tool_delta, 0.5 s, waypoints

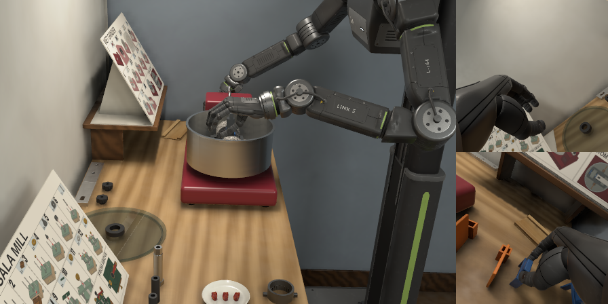R -23 746 1953, 0 98 -21, -100 0 -1, 8, tips 13 23 105, 13 52 105, 5 37 62, -8 34 55, -18 33 50. L 0 491 1242, -57 82 -2, 82 57 3, 22, tips 12 -22 104, 18 -57 106, 3 -57 106, -11 -58 102, -23 -59 92. Base. Camera 795, 2 40 91, 100 -5 0

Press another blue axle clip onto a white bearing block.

R506501482498499500492t502517495i503485494m500500495r500500496l501500496 L500500500500500500500i500500500m500500500l499500500 B500500500
